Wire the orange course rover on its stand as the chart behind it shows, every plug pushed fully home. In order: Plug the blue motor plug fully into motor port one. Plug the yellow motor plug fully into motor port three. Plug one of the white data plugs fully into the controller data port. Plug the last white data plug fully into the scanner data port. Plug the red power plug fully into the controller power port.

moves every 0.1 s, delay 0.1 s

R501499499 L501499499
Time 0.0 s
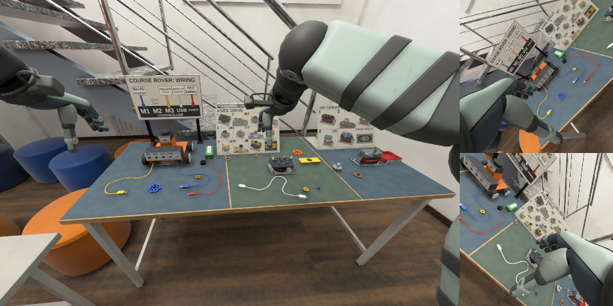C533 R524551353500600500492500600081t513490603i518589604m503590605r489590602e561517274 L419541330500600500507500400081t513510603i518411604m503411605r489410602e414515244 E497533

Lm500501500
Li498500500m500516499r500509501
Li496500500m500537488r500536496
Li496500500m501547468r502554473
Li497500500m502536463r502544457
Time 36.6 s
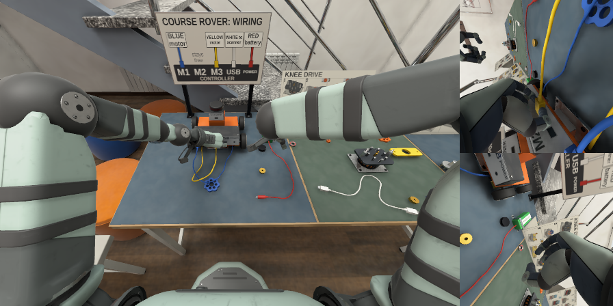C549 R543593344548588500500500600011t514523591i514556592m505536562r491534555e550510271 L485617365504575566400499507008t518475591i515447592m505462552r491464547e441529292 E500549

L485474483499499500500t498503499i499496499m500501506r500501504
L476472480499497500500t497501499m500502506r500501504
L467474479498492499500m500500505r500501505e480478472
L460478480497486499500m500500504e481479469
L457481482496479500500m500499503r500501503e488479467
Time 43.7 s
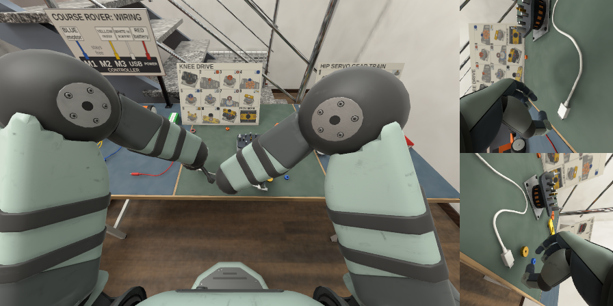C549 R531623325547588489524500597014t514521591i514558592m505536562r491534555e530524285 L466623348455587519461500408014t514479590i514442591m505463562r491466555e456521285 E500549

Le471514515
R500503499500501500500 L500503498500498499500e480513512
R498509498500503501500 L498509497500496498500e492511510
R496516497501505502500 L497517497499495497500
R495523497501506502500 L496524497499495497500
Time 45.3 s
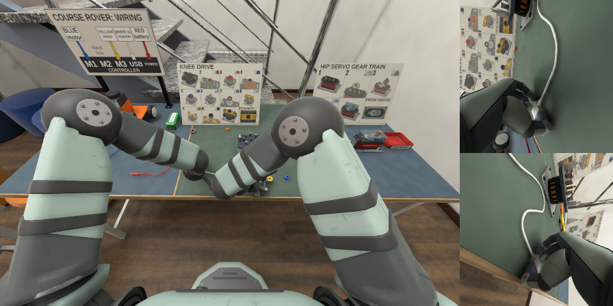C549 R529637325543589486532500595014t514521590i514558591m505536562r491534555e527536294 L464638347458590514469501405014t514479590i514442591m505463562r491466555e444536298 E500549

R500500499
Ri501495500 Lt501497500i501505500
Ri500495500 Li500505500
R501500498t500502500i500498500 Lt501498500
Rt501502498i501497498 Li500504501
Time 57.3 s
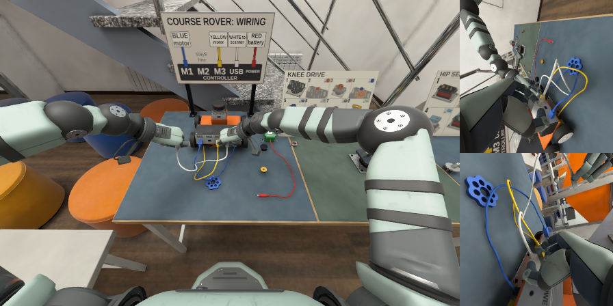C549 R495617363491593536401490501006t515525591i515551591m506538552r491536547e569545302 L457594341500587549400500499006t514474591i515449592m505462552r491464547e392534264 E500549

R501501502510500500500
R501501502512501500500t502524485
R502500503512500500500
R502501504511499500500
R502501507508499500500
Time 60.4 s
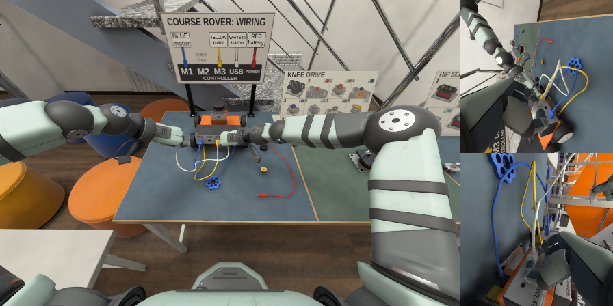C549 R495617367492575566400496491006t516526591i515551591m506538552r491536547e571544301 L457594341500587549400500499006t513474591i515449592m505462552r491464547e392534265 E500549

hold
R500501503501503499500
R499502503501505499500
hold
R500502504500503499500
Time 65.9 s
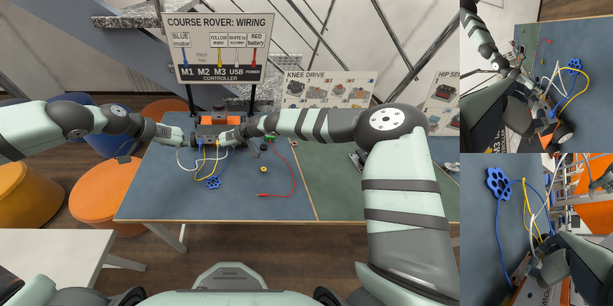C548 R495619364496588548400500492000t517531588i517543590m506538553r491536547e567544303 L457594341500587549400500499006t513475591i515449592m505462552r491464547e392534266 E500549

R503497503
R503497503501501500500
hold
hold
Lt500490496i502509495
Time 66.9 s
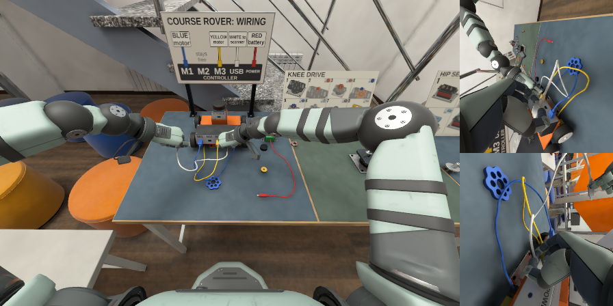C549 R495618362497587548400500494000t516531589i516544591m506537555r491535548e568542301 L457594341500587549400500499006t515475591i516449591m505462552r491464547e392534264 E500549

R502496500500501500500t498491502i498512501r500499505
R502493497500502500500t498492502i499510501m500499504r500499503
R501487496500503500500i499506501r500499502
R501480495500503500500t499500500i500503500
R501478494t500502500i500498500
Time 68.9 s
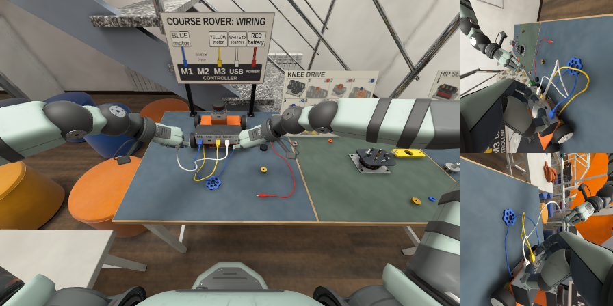C549 R514600343487587547403500474014t514520591i514558591m506536562r492534555e589531284 L457594341500587549400500499006t515475591i516449591m505462552r491464547e391534264 E500549

R525516468500463499500 L510501509499500500500
R524519469500463499500 L518501516498501501500
R522521471500463500500e498506507 L526502524497501501500
R520522473500463500500e489503512 L532503530497501501500
R517522477500463499500 L534504533497502501500t500489495
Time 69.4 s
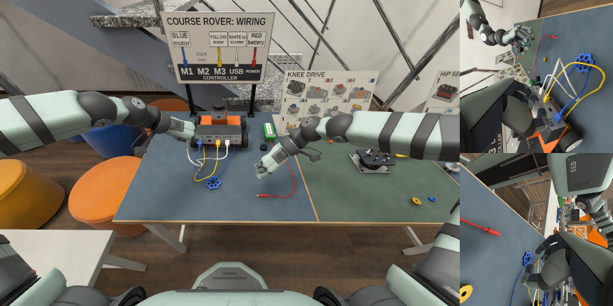C549 R526610325460587529442500419014t514520591i514558591m506536562r492534555e595534281 L466595349499589545400499500006t515475591i516449591m505462552r491464547e400532273 E500549

R513522480500465499500e465492520 L533503535497502500500t500487494i502512493
R509522485500468500500e458492522 L531504536497501500500t500486493i502513492
R506518489500475500500e460496519 L528504534498501501500t501484492i502515491
R503513493500484499500e469499514 L523505531498501501500t502482490i502516489
R502507496501492499500e481501509 L516503524t503481489i502518487
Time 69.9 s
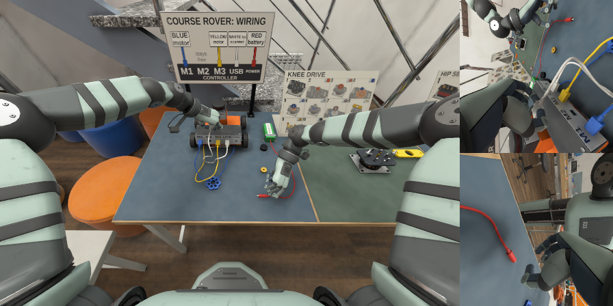C549 R532621316451587502495500400014t514520591i514558591m506536562r492534555e578531290 L483598368499592539400498503006t513474591i517449592m505462552r491464547e421534291 E500549

R501503498501497500500e491502505 L509501516500500500500
L503500508t503482491i503517489
L500500502t502487494i502513493
R499499499 Lt502491496i501509495
hold
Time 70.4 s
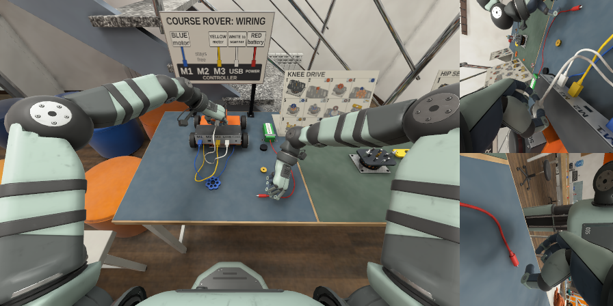C549 R532623315451587501500500400014t514520591i514558591m506536562r492534555e573530291 L486599375499592538400498503005t513474591i519450592m505462552r491464547e430539297 E500549

hold
hold
hold
hold
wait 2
L500501502501498498500
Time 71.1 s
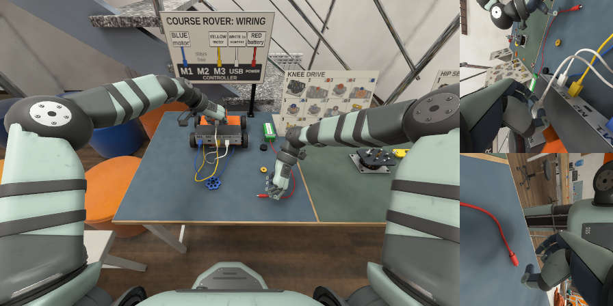C549 R532623316451587501499500400014t514520591i514558591m506536562r492534555e573531291 L486600375499592539400498503006t514474591i515449592m505462552r491464547e430539297 E500549

L501503505502496496500
L501505508503495495500
L500506511504493494500
L500505511503494495500
L500504509502496496500
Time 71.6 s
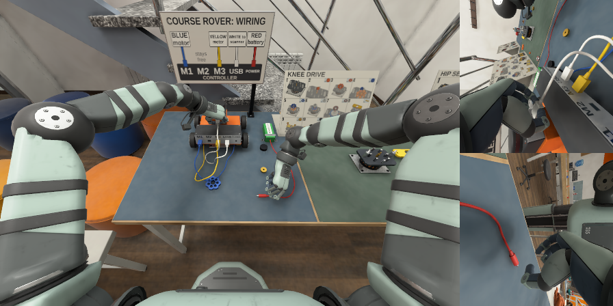C549 R532623316451587501499500400014t514520591i514558591m506536562r492534555e573531291 L487602380503590543400506494006t514474591i515449592m505462552r491464547e428542298 E500549

L501501507
L500500503
L500499500501500500500
hold
hold
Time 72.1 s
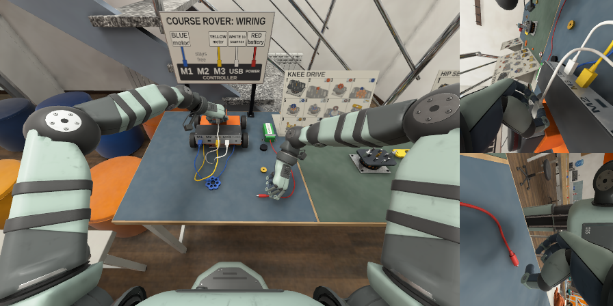C549 R532623316451587501499500400014t514520591i514558591m506536562r492534555e573530291 L487603383504589545401508492006t514474591i515449592m505462552r491464547e428545300 E500549

hold
L500499499
hold
L500499499498503501500
L500499499497506503500
L500500499497507504500
L500500499497507503500
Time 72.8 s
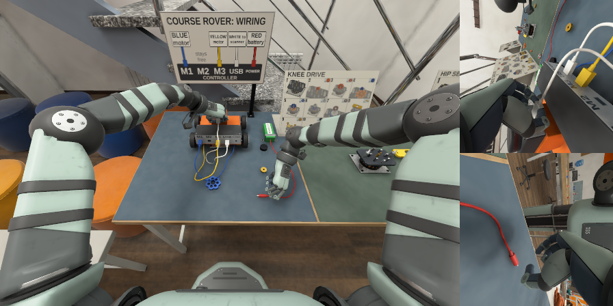C549 R532622316451587501499500400014t514520591i514558591m506536562r492534555e573530291 L487603383504590542400506496006t514474591i515449592m505462552r491464547e430545300 E500549

L500499498498504502500
L500499498
hold
hold
hold
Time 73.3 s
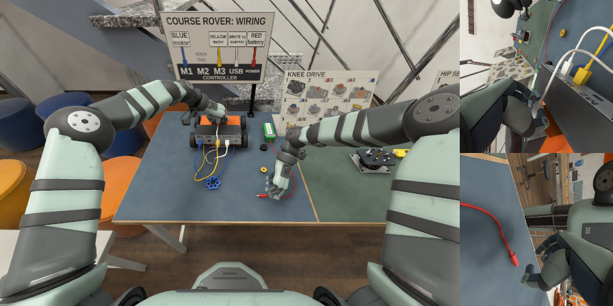C549 R532623316451587501499500400014t514520591i514558591m506536562r492534555e573530291 L487603383504592539400503502006t514474591i515449592m505462552r491464547e434546301 E500549

hold
L499500500500501499500
hold
L499499502
L499499503500501500500
L499500504500502500500t500490495i502510494
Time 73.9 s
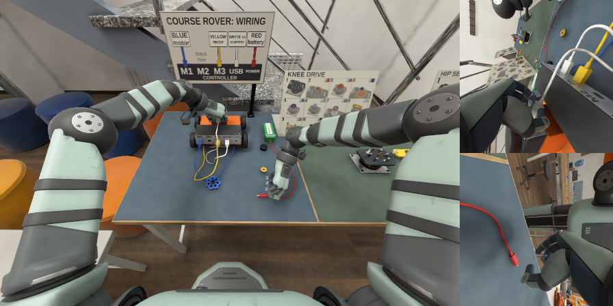C549 R532622316451587501499500400014t514520591i514558591m506536562r492534555e573531292 L487603384505592539400504504006t515475591i515449592m505462552r491464547e434547302 E500549

L499500504t500488494i502512493
Lt500486493i503513492
Lt500484492i503515491
L499500502t500482491i503516490
Lt501480489i504518488
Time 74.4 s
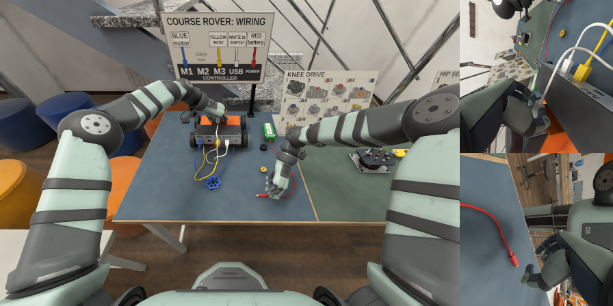C549 R532622316451587501499500400014t514520591i514558591m506536562r492534555e573531292 L487603385506592539400504505006t516475591i515450591m505462552r491464547e435549303 E500549

Lt500480489
hold
L500500502500500500500
L499500502501500500500t501477486i504520485
L499500502503500500500t501475484i505521483
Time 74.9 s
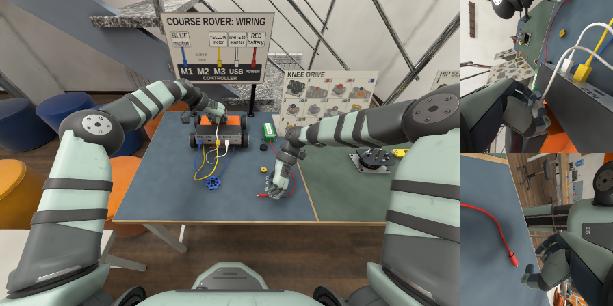C549 R532622316451587501499500400014t514520591i514558591m506536562r492534555e573531292 L487603385506592539400504506006t516475591i515450591m505462552r491464547e436549304 E500549

L499499502505500500500i505522483
L499499502507500500500
L499499503508500500500
L499499505507501499500
L499498508505502499500
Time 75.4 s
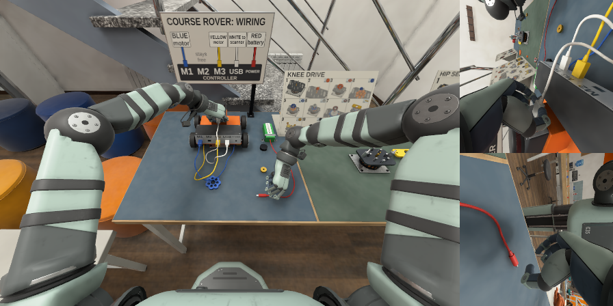C549 R532622316451587501499501400014t514520591i514558591m506536562r492534555e573531292 L487603386506588548400503507006t517474591i515449591m505462552r491464547e433547302 E500549

L499500509502503500500
L499500509501503500500
L499499506501502500500
L499498503
L499499499500498500500
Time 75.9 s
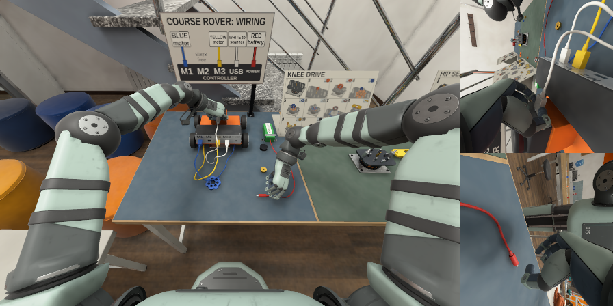C549 R532623316451587501499500400014t514520591i514558591m506536562r492534555e573531292 L487603389508586550401503511006t517474591i515450591m505462552r491464547e434549303 E500549

L499499497
hold
L500499498501499500500
hold
hold
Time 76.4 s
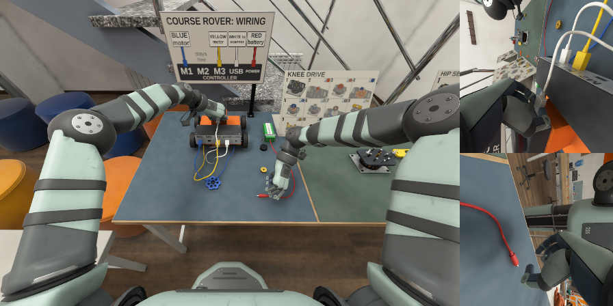C549 R532623316451587501499500400014t514520591i514558591m506536562r492534555e573531292 L487603388507586551400503509006t517474591i515450591m505462552r491464547e433548302 E500549

Lt498479487i504519487r500499499
Lt497484490i503515490m500499499
Lt497487492i503513492
Lt499484491i503515491
Lt501482490i504517489m500500501
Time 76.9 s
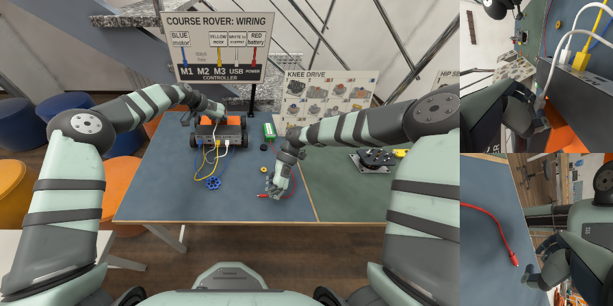C549 R532622316451587501499500400014t514520591i514558591m506536562r492534555e573531292 L487603387507586551400503509006t513475591i515449592m505461551r491463546e433548302 E500549

Lt502479488i504519487r500500501
L500498499t503476485i505521484
L500498498t503475484i505522482
L500499496500499500500
L500499495499498499500
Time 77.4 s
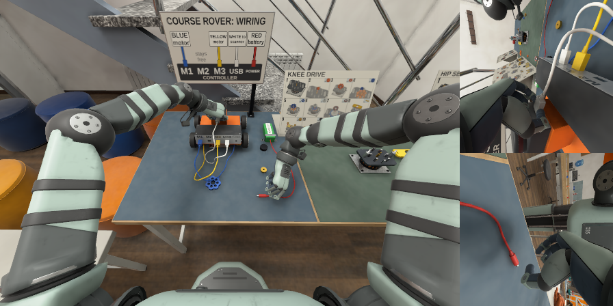C549 R532623316451587501499500400014t514520591i514558591m506536562r492534555e573531291 L487603387507586551400503509006t513474591i516449592m505462552r491463547e432547302 E500549

L500499496498496498500t503478486i504520485
L500499497498494498500t502482490i503517489m500500499r500500499
L500499498499494498500t501486493i502513492
L500499498499493498500t501488494i502512493
L499499498498494498500
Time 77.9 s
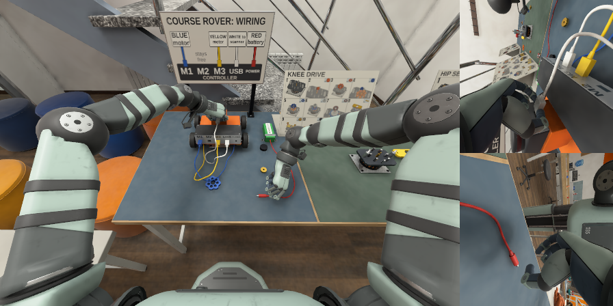C549 R532623316451587501499500400014t514520591i514558591m506536562r492534555e573530291 L487603386505587549400506499006t513474591i517449592m505462552r491463546e431546301 E500549

L500499498498496498500m500500501
hold
L500500499500499500500
hold
hold
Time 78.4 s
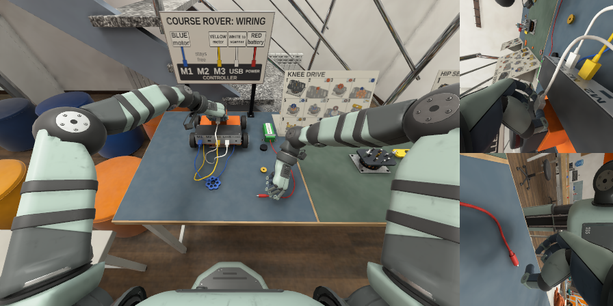C549 R532623316451587501499500400014t514520591i514558591m506536562r492534555e573530291 L487603386504588547401508493006t512474591i517449592m505462552r491463546e430546301 E500549

L499499498500499498500
L499499498499498496500
L499499499498497495500
L499499500498496494500
L500499500499497494500t503488495r500501501
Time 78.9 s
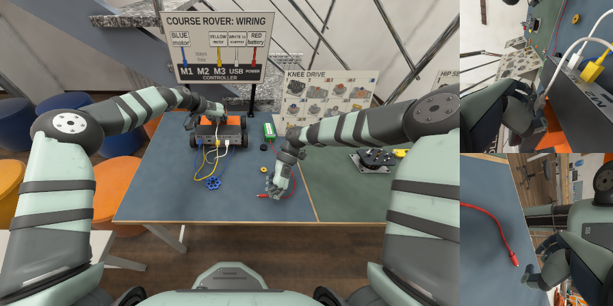C549 R532623316451587501499500400014t514520591i514558591m506536562r492534555e573530291 L487603386507589546402514489006t512474591i517449592m505462552r491463546e428547301 E500549

L500500499499498496500
L500500498499499498500
L500499498
hold
hold
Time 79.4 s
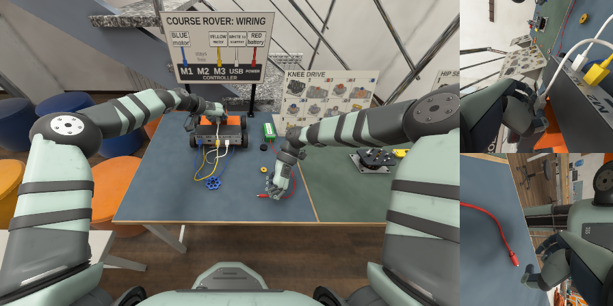C549 R532623316451587501499500400014t514520591i514558591m506536562r492534555e573530291 L487603386511589545403519487006t513474591i517449592m505462552r491464547e426548301 E500549

hold
hold
L500499499500501500500
L500499500499502501500
L500499501498502502500t503488494
L500499502
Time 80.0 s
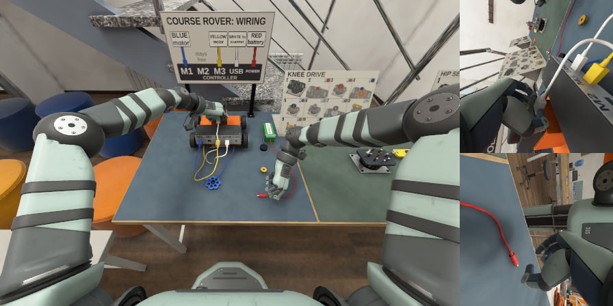C549 R532623316451587501499500400014t514520591i514558591m506536562r492534555e573530291 L487603387511589544402518488006t513474591i517449592m505462552r491464547e427549301 E500549

L500499503500502500500
L499499503500502500500
L499500503500501500500t502486494i501512492
L499500504500501500500t502484492i502515490
Lt501481490i502517489
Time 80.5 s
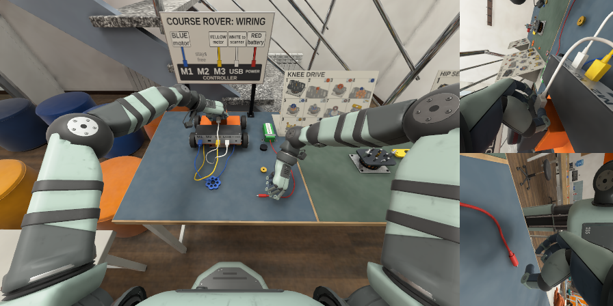C549 R532622316451587501499501400014t514520591i514558591m506536562r492534555e573531292 L487603388512590542402517491006t516475591i516450591m505462552r491464547e430550303 E500549

Lt501479488i504518487
Lt501477486i505520485
Lt501475484i505522483
hold
L498500499
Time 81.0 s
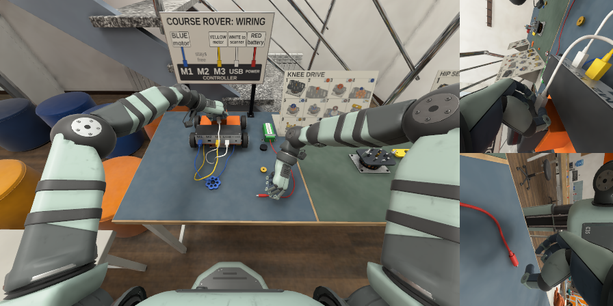C549 R532622316451587501499500400014t514520591i514558591m506536562r492534555e573531292 L487603389512590542402517492006t517474591i515450591m505462552r491464547e431551303 E500549

L498501496501500501500
L498503493500501504500
L498506492500503508500
L499507492501504510500t500479487i504519486
L500510493500504510500i504518487
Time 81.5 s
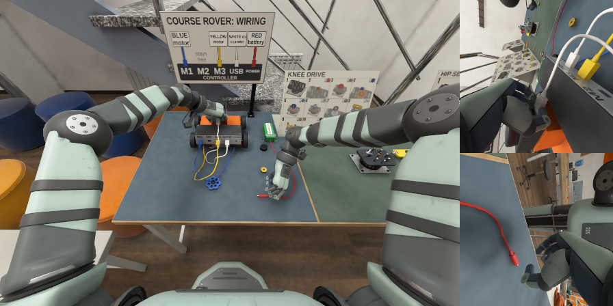C549 R532623316451587501499500400014t514520591i514558591m506536562r492534555e573531291 L486604386506590543401509495006t517474591i515450592m505462552r491464547e431548302 E500549

L500509496500503506500t500480488
L500508498500501503500t499484492i503515491m500500499r500499499
L499506498t498488494i502512493
L499504498
L499503498t500487493i503513492m500500501
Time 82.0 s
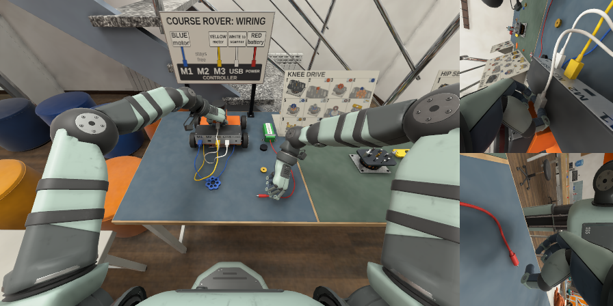C549 R532623316451587501499500400014t514520591i514558591m506536562r492534555e573531291 L486609385500591543400500498006t515474591i515449592m505462552r491463546e434547302 E500549

Lr500500501
Lt501484492i503515490
Lt502482490i504517488
Lt502485492i503514491
L498502500500500500500t500495498i500505498
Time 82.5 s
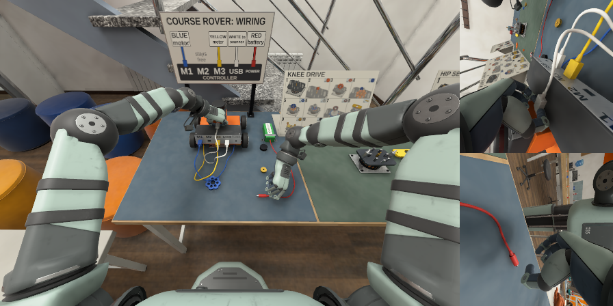C549 R532623316451587501499500400014t514520591i514558591m506536562r492534555e573531292 L486609385500590543400501498006t514474591i515449592m505462553r491463547e434547302 E500549

L497501501t500501500i499500500
L498501501501499500500i500499500
Lt500501500i500499500
L499501499500500500500t500502500i500498500
Lt500504500i500496500
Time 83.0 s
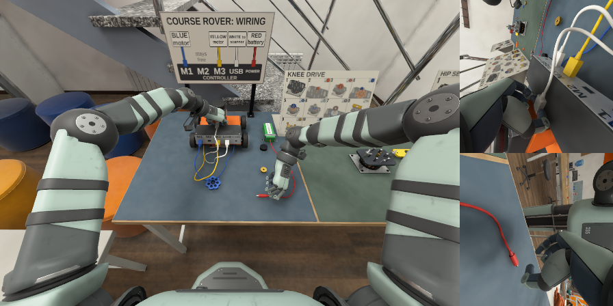C549 R532623316451587501499500400014t514520591i514558591m506536562r492534555e573531292 L485609386499590543400501497008t514476591i515448591m505462553r491463547e434548302 E500549

Lt500506500i499493500m500501503r500501502
L500500499i499492501m500501505r500502505
Lt500504500r500502505
Li499496501m500500505r500502505
Lt500498500i499499501m500501506r500501505
